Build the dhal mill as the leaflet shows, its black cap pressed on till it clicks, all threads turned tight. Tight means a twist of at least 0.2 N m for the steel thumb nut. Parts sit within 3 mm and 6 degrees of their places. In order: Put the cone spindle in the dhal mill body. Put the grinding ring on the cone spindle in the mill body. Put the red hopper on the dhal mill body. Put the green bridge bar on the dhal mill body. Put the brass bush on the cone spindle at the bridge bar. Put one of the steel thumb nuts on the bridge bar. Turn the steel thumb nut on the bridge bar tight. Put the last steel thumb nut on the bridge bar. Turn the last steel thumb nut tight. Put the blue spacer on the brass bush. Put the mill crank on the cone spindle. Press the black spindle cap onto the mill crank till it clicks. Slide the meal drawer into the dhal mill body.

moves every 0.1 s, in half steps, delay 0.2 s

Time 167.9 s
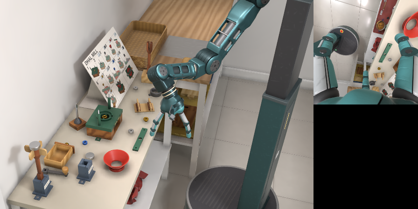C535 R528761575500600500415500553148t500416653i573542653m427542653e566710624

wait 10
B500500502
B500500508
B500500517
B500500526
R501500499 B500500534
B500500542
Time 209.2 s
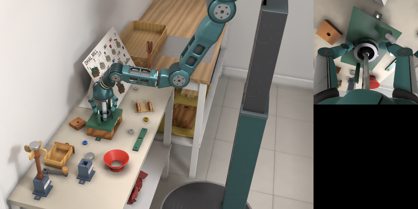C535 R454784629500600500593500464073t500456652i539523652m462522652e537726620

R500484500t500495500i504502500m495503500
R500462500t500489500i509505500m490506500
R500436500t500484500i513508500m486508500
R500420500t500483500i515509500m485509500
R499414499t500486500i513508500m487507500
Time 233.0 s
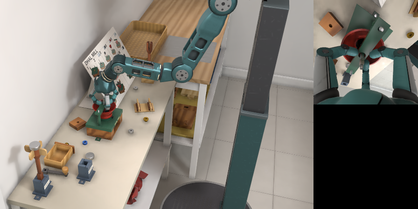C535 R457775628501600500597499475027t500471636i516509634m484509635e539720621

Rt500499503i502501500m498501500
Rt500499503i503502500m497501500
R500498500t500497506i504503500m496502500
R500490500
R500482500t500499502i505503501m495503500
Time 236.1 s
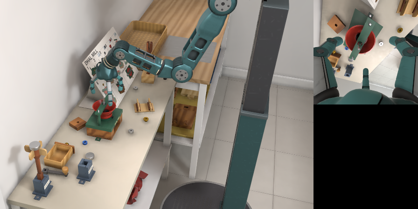C535 R461758629501600500595499470122t500431652i560535652m440535653e540720621

R588546532501536501500t500507500i490494500m510494500
R587552531501536501500t500508500i490494500m510494500
R584556531501534499500t500508500i490494500m510494500
R580566529501532499500t500508500i490494500m510494500
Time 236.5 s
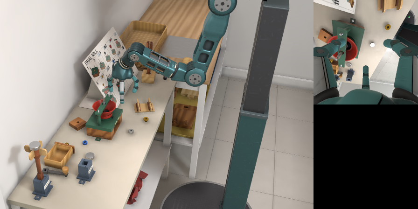C535 R478763636500600500585500448099t500438653i548528653m451528653e556724621

R573574528500530500500t500508500i490494500m510494500
R562584522500526500500t500509500i489494500m511494500
R549588520500520500500t500512500i489494500m511494500
R534586512500514500500t500512500i490494500m510494500
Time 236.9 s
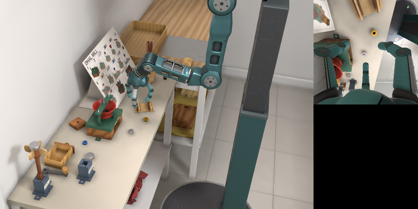C535 R495776642500600500571500429074t500448653i536521653m464521653e572726619

R520576506500508500500t500512500i495497500m505497500
R507560502t500512500i496498500m504498500
R501542501t500503499i498499499m503498499
R500522500t500505498i491495497m509495497
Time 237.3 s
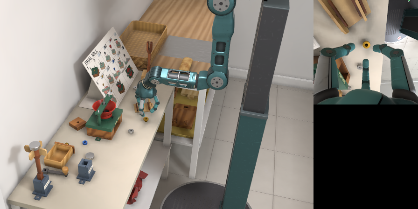C535 R502793644500600499562500422047t500463653i525514653m475514653e577725618

Rt500503500i499500500m501500500
hold
Rt500503501
Rt500503499i496497498m505497498
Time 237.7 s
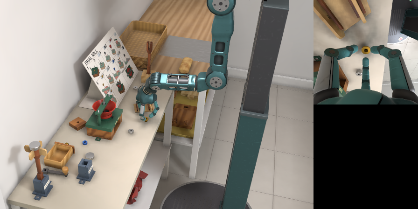C535 R503799645500600500562500422033t500470651i519511651m481511651e577725618

R500500500500502500500t500502500i501500500m499500500
hold
hold
hold
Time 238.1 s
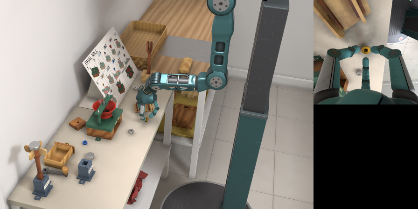C535 R503799645500600500562500421031t500474652i520511651m480511652e577725618

R500502500
R500506500501500499500
R500510503
R501510501
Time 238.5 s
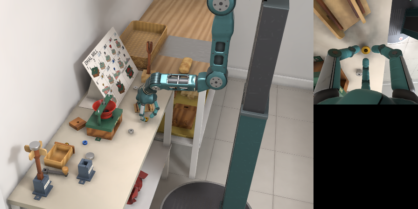C535 R503799645500600500561500421036t500474652i522513652m478513652e577725618

R500510500
R500510500
R500510500
R500510500
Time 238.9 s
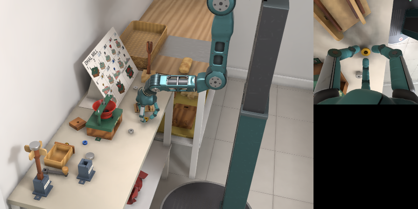C535 R503802645500600500561500421036t500474652i522513652m477513652e576726618

R500506500
hold
hold
Rt500505500i496498500m504498500
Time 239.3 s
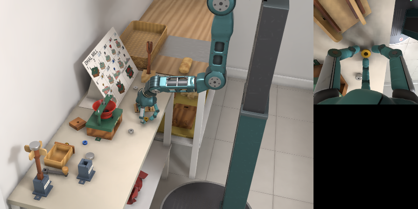C535 R503803645500600500561500421036t500474652i522513652m477513652e575726618

hold
Rt500505500i496498500m504497500
Rt500505500i496498500m504497500
Rt500505500i496498500m504497500
Rt500505500i496498500m505497500
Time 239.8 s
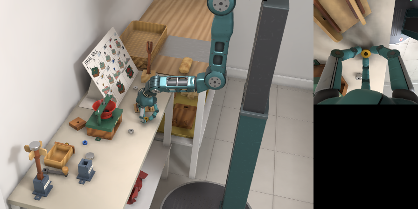C535 R503803645500600500561500421027t500479652i519511652m481511652e575726618

Rt500503499i496498498m504498498
Rt500508496i489494494m511494494
Rt500513492i482490489m518490489
Rt500515492i482489489m519489488
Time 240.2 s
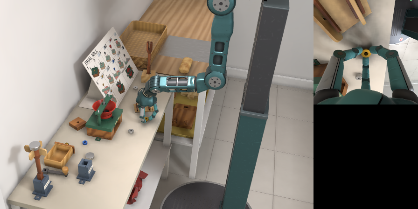C535 R503803645500600500561500421022t500482653i517510653m483510653e575726618

Rt500514493m518489489
hold
hold
R500484500
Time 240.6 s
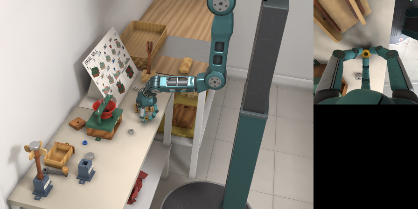C535 R503803645500600500561500421020t500483652i516509652m484509652e575726618

R496466498
R482444492500496500500
R465430489500494500500
R445420483500492500500
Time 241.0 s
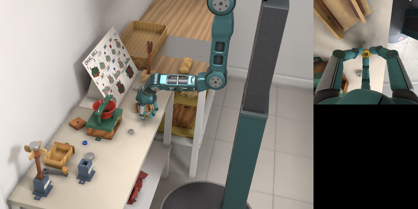C535 R502799645500600500562500421020t500483652i516509652m484509652e576725618

R433422478500490500500
R426422474500488500500
R424424475500488500500
R424424475499488499500
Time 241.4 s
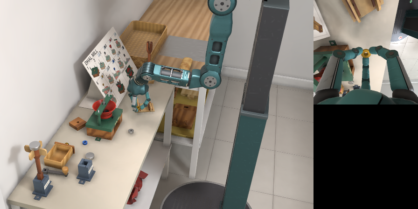C535 R493785641500600501566501425020t500483652i516509652m484509652e570726619

R427424475499488499500
R427424475500488500500
R424426475499490501500
R424426475499490501500
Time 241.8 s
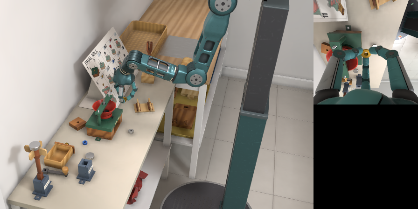C535 R475767636500600501573500432020t500483652i516509652m484509652e554724620

R429432477500488500500
R438452478500490500500
R450478481500492500500
R471506489
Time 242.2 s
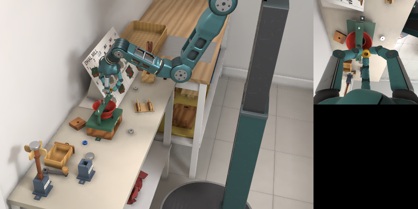C535 R460752631500600501578500438020t500483652i516509652m484509652e538719619

R489522497
R500520500
R501510501
hold
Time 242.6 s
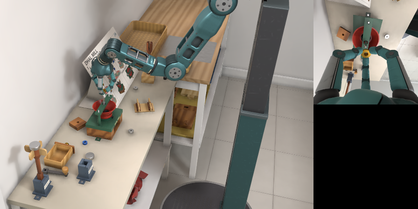C535 R455754629500600500580500440020t500483652i516509652m484509652e531716619

R500500500
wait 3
R499508501
R499518501
R500524503
